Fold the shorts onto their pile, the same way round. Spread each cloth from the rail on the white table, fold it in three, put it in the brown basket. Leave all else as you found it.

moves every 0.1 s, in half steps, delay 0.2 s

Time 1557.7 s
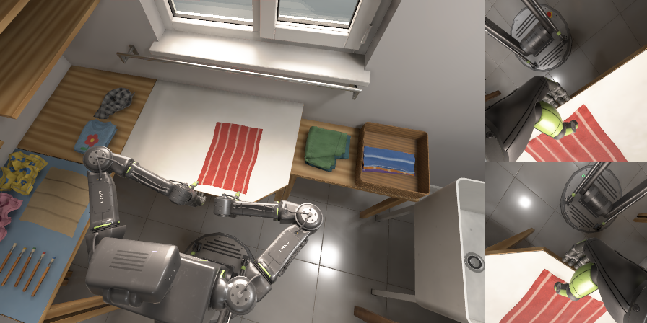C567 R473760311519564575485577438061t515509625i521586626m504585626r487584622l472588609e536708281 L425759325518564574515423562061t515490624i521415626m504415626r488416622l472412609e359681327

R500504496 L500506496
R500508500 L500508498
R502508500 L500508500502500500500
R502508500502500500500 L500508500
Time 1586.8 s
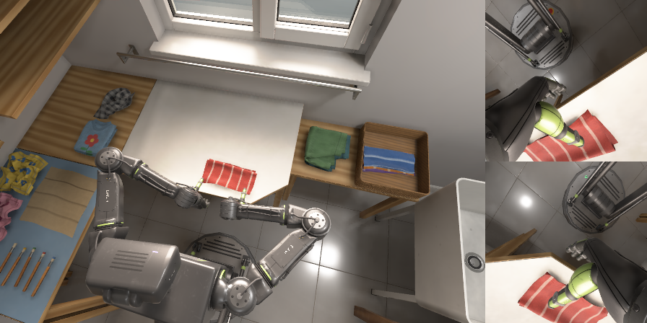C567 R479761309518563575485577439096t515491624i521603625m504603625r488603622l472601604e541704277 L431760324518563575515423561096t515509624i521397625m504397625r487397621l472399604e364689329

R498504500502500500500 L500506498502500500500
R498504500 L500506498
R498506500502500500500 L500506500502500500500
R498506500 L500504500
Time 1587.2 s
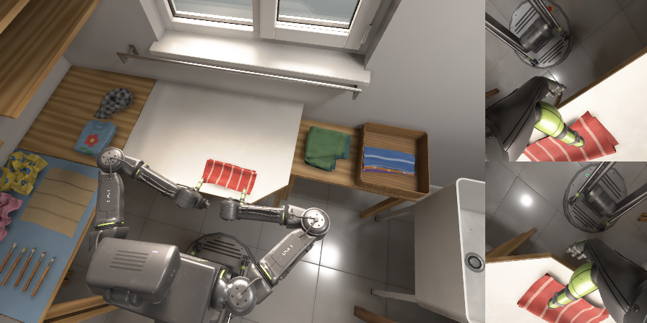C567 R478763310519562576485578440096t515490624i521603625m504603625r488603622l472601604e541705277 L431762324518562576514422560096t515509624i521397625m504397625r487396621l472397603e365690330

R498506500502500498500 L500504500502500500500
R498506500 L500506500
R498506502502498500500 L498506502502500500500
R498506502 L500506502
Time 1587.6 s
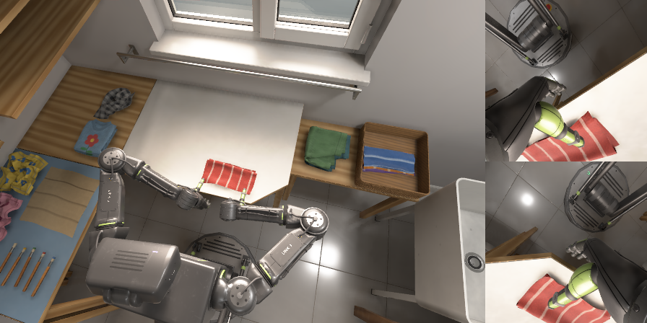C567 R478764310519561577485579441096t515490624i521603625m504603625r488603622l472601604e541706277 L431763324518561577514421559096t515509624i521397625m504397625r487396621l472397603e365691330

R498506502502500500500 L500506502502500498500
R498506504504500500500 L500506502
R498506504 L500506504502500500500
R498504502 L500506504502500500500
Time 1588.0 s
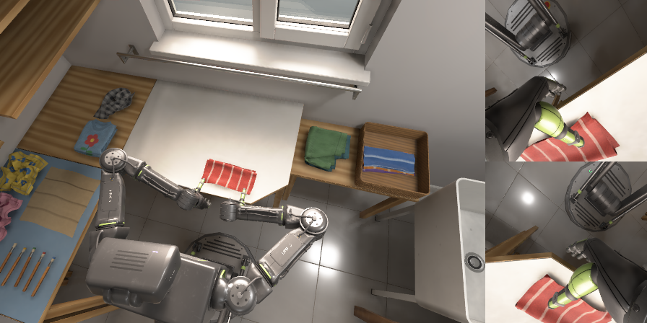C567 R478766311519560578486580442096t515490624i521603625m504603625r488603622l472601604e540708277 L431765325519560578514420559096t515509624i521397625m504397625r487396621l472397603e365692330

R498506502502500498500 L500506502502500500500
R498508502 L500506500502500500500
R498508500502500500500 L500508500502500500500
R498508498 L498510498502500500500
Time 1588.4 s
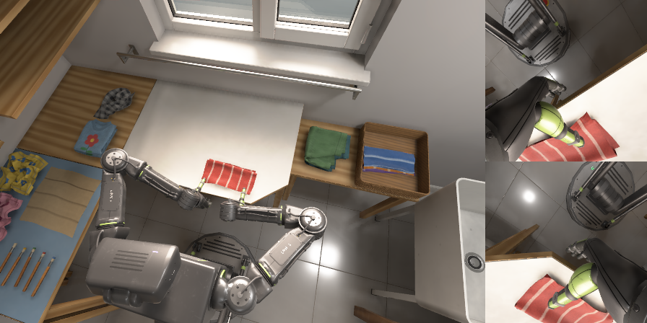C567 R478768312519559579487581443096t515490624i521603625m504603625r488603622l472601604e540709278 L432767326519559579514419557096t515509624i521397625m504397625r487396621l472397603e366694330

R500510498502500500500 L500510498
R498510500 L500510498502502500500
R498510500502500500500 L500510500e502500502
R500510504 L501510508502500498500
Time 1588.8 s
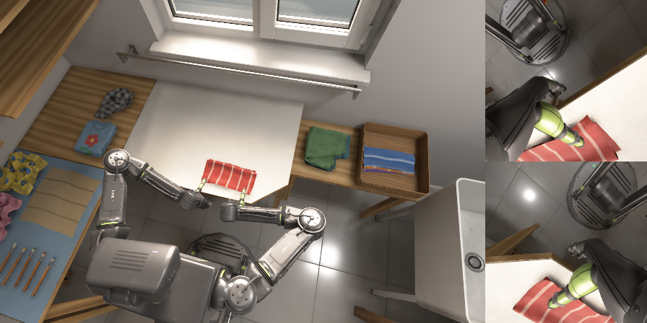C567 R478770312519558579486582444096t515490624i521603625m504603625r488603622l472601604e539710278 L432770326519558579514418556096t515509624i521397625m504397625r487396621l472397603e367695330

R503510510 L504510518
R503506512 L504508524
R503500514 L507502525
R501502514 L506504523
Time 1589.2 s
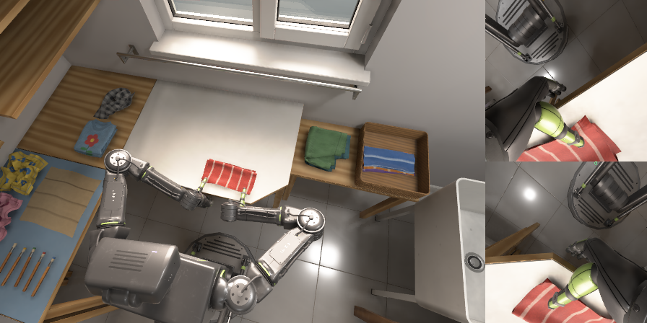C567 R478773314519557580486582444096t515490624i521603625m504603625r488604622l472601604e539711278 L432772330519557580513418556096t515509624i521397625m504397625r487396621l472397603e367696330

R501506510 L504506522
R501516506 L501516514
R500522504 L501522508
R500522500 L502520502
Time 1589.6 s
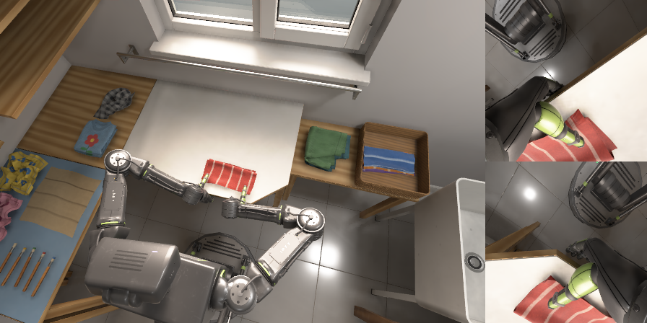C567 R479774317519557580486582444096t515490624i521603625m504603625r488603622l472601604e539711278 L434773335519557580513418556096t515509624i521397625m504397625r487396621l472397603e366696330

R500514498 L500514498
R500508498 L500508498
R498504498 L498504498
hold
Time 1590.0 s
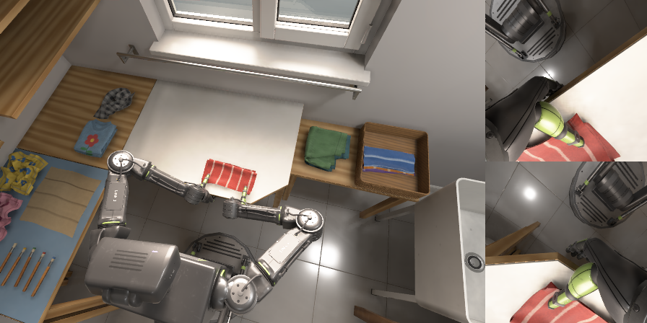C567 R479779317519557580486582444096t515490624i521603625m504603625r488604622l472601604e539714277 L434778335519557580513418556096t515510624i521397625m504397625r487396621l472397603e367700330

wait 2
Rt500501500 Lt500498501
Rt500502500 L500500498
R500500498 Lt500497501
Rt499502501
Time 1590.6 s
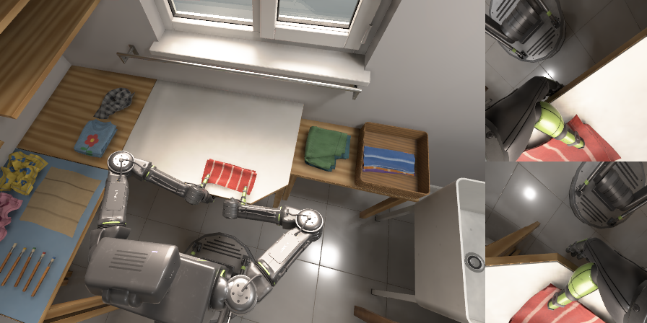C567 R479779317519557580486582444096t515489623i521603625m504603625r488604622l472601604e539714278 L434778335519557580513418556096t515511623i521397625m504397625r487396621l472397603e367700330

R500502498
Lt500496501
Rt500504501
R500500500
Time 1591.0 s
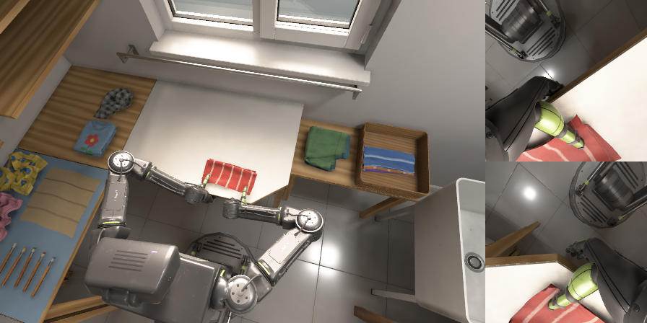C567 R479779317519557580486582444096t515488623i521603625m504603625r488604622l472601604e539714277 L434778335519557580513418555096t515511623i521397625m504397625r487396621l472397603e367700330

Rt500505501 Lt500496501
L500502498t500495501
R498500496 L498500496
R497500490t500506501 L497500488
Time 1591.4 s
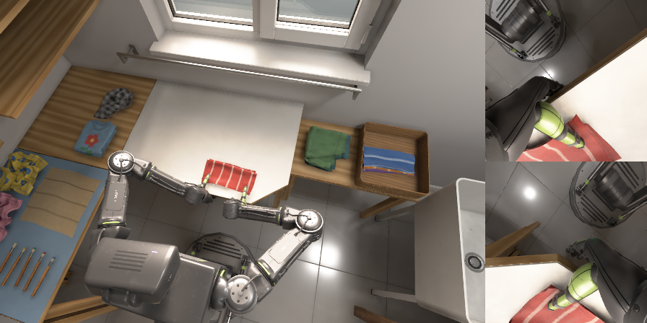C567 R479779317519557580486582445096t515489623i521603625m504603625r488604622l472601604e539714277 L434779335519557580513418555096t515511623i521397625m504397625r487396621l472397603e367700330

R497500486 L494500484t500494502
R496500484 L494500482
R496502484t501506501 L494498482t500493502
R494502484 L496500482
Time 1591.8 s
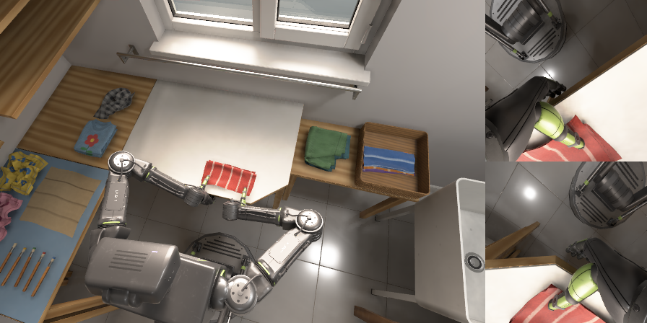C567 R478779315519557580486582445096t515489623i521603625m504603625r488604622l472601604e539715277 L433779333519557580513418555096t515511623i521397625m504397625r487396621l472397603e367700330

R496500484 L496500482t500493502
R496502484 L494500482
R496502484 L494500482
R496502482 L494500482t500492502
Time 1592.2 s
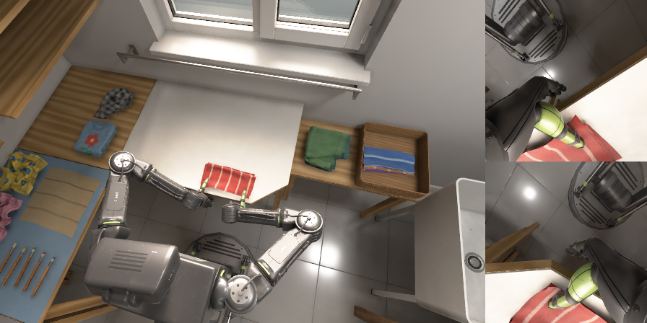C567 R478779313519557580486582445096t516491623i521603625m504603625r488603622l472601604e539715277 L432778329520557580513418555096t515511624i521397625m504397625r487396621l472397603e368701330

R496502482 L496500482
R496502482t499504501 L496500482
R494502484 L494500482
R494502484 L494500482
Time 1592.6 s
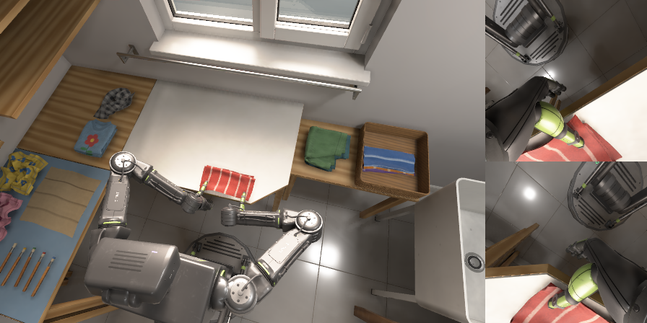C567 R477779310519557580486582445096t516491623i521603625m504603625r488604622l472601604e539716277 L432778326520557580513418555096t515510624i521397625m504397625r487396621l472397603e368702330

R496500484 L494500480
R496500484 L494500480
R496500484 L494500482
R494500484 L496502482
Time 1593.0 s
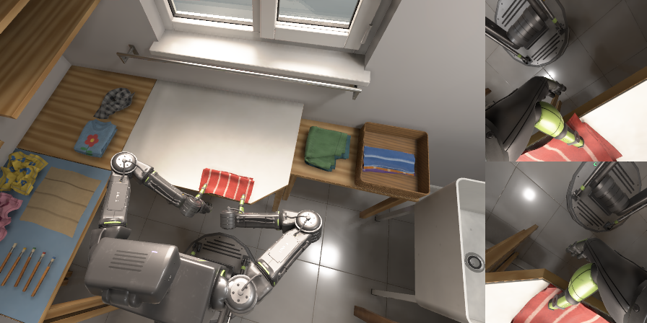C567 R476779307519557580486582445096t515489623i521603625m504603625r488604622l472601604e538717277 L431778322519557580513418555096t515509624i521397625m504397625r487396621l472397603e369702330

R495500486 L496500482
R497500486 L494500482
R496500484 L494500482
R496502484 L494500480t500494501
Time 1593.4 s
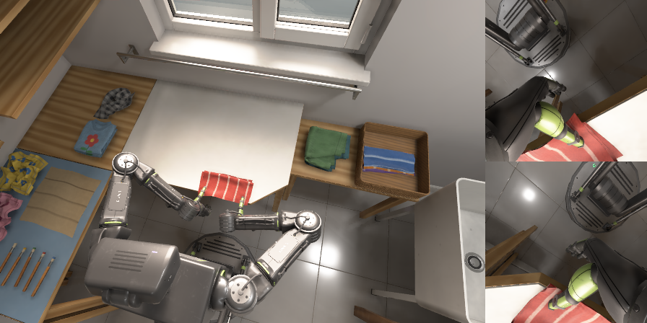C567 R476779305519557580486582445096t515489623i521603625m504603625r488604622l472601604e538718277 L430778319520557580513418555096t515509624i521397625m504397625r487396621l472397603e370703330

R495502488 L497500486
R497500492 L497500492t500495500
Lt500496500
hold
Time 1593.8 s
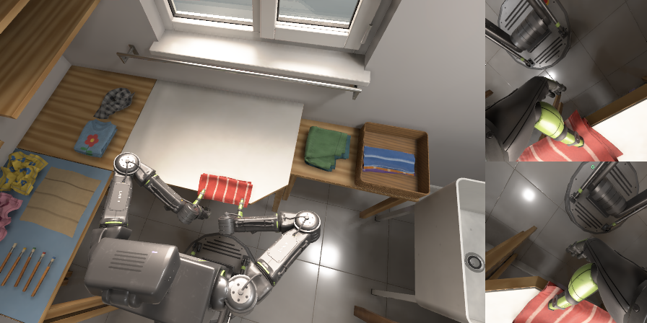C567 R475779303519557580486582445096t515489623i521603625m504603625r488604622l472601604e538718277 L429778316519557580513418555096t515509624i521397625m504397625r487396621l472397603e370704330

Rt501506501
hold
Lt501497501
hold
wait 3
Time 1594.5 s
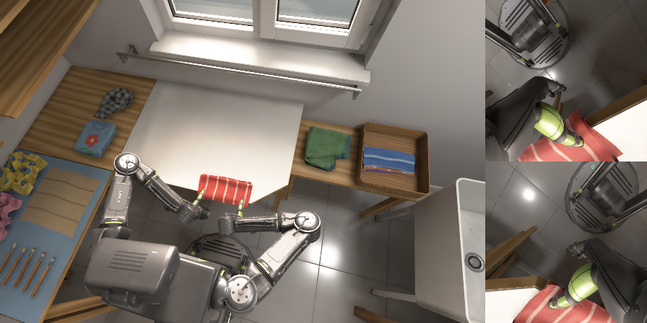C567 R475779303519557580486582445096t515491623i521603625m504603625r488604622l472601604e538718277 L429778316519557580513418555096t515509623i521397625m504397625r487396621l472397603e370704330

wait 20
R500490500t500506502i500493501m500494500r500494500l500495503 L500488502t501490503i500504500m500506500r500507500l500503501
R502478502496502498500t500505502i500486501m500488500r500488500l500490505 L501478506t500483501i500511500m500512500r500513500l500507504
R502474504500502498500t500503501i500487500m500488500r500488500l500490504 L501476506t500487500i500512500m500512500r500512500
R500480504504500500500t500499500i500490500m500488500r500488500l500491503 L500480504504500500500i500511500m500512500r500511500l500507503
R500486502508500497500t500504500i500502500m500501500r500496500l500499500 L500486502508500499500t500498499i500505500m500505500r500505500l501507503
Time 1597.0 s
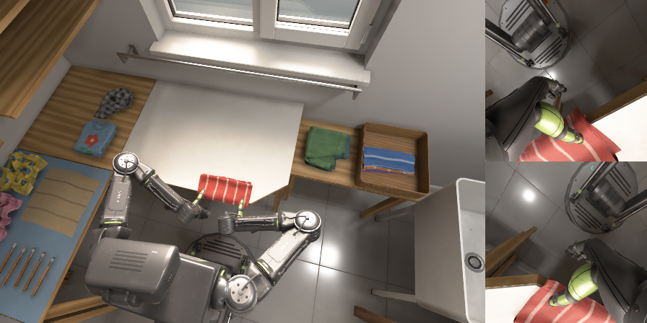C567 R476776303520557579487582444084t515495625i521593626m504595625r488595622l472594607e538716278 L429775317519557580513418555078t515498625i521405625m504406625r487406621l472402606e370701330

R500486502512500497500t500515501i500498501m500499500r500497500l500502499 L500486502512500497500t500498500i500505500m500504500r500504500l501507502
R498488502516500496500t500509500i500497500m500497500r500498500l499502499 L500488502516500496500t500491500i500502500m500501500r500504500l500508501
R500492502520500494500t500508499i500498499m500495500l499502499 L500490502520500496500t500498500i500501500r500503500l500504501
R500494502522500494500t500498499i500499499m500496500 L500492502522500494500i500501500m500501500r500501500l500499500
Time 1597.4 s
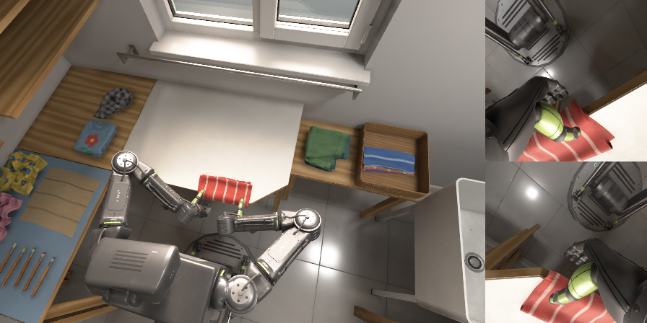C567 R476773304521551583488586450071t515504626i521589626m504590625r488588622l473586610e537716279 L430772318520551583512414550064t515493624i521413625m504413625r487413621l473411609e371700331

R500494500522500494500t500501499i500499500 L500492502522500494500r500499500l500498500
R498494500523500494500t500505500i500495500m500498500 L500494500523500494500
R498498500525500493500t500517499i500491500m500495499 L500498498525500493500
R500500500523498494500t500501500i499500500m500501500 L500500498523500494500
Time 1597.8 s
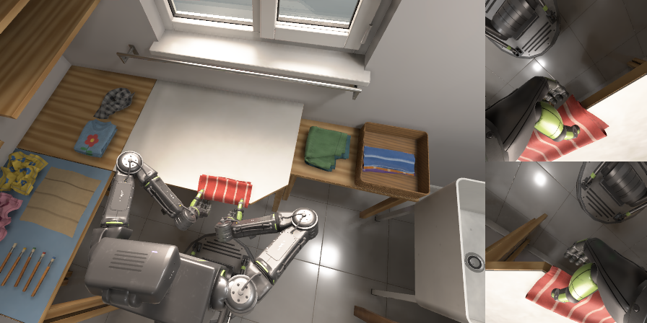C567 R476771305523539589491592462066t515506625i521587625m504586625r488586622l473584611e536718280 L430770319522538590509408537061t515491624i521414625m504414625r487415621l473412609e375702331

R500500500523498494500i500503500m500502500l500499500 L500500500522500494500
R498500498522500496500l499503499 L500500500522500496500e518530498
R498500498520500496500 L498500500520500496500e506542495
R500498500518500494500l499506498 L498498500518500496500
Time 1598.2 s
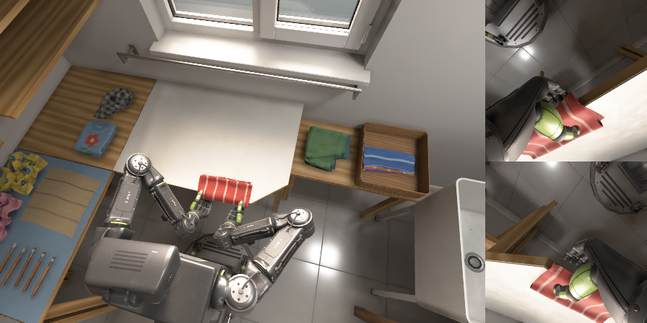C567 R476771306523518596496598482059t515510624i521584625m504585625r488586622l474582611e532724281 L430770320523518596504402518062t515491624i521415625m504415625r487415621l473412609e382708330

R500498500514500495500 L498498500516500496500
R500500500510500497500 L500500500510500497500e506514497
R500500500506500499500 L500500500506500497500e496518496
Le494512499
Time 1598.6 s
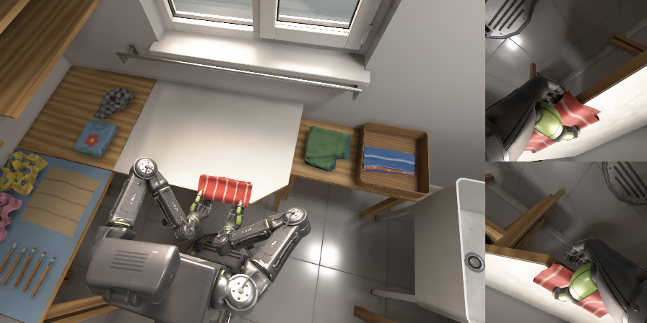C567 R476770306524506597499600494062t515508624i521585625m504586625r488586622l473584611e530726282 L430769320524506597502400506062t515491624i521415625m504415625r487415621l473412609e383713329

hold
hold
hold
R500494500502500500500t500512500i500488500m500488500r500488500l499495499 L500494498t500488500i500512500m500512500r500512500l500512500
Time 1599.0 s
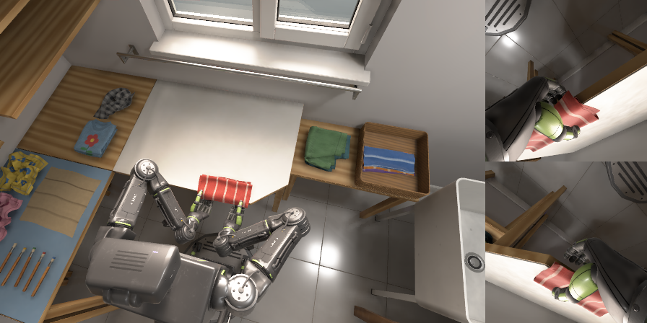C567 R476770306524505597499600495062t515508624i521585625m504586625r488586622l473584611e530727282 L430769320523504597501400504062t515491624i521415625m504415625r487415621l473412609e383715329

R500490502504502500500 L502490498502500500500t500487500
R498490500t500512500i500488500m500488500r500488500 L500490498t500488500i500512500m500512500r500512500l500511500
R498492498t500503500m500495500l500494499 L500494498t500499500i500501500m500501500l500505500
R498494498500502500500t500502500i500496500m500495500r500496500l500498499 L500494498t500492498i500505499m500502499r500505500l500505500
R498494500t500503500m500497500l500497500 L500494498t500498500i500503500m500503500r500502500l500503500
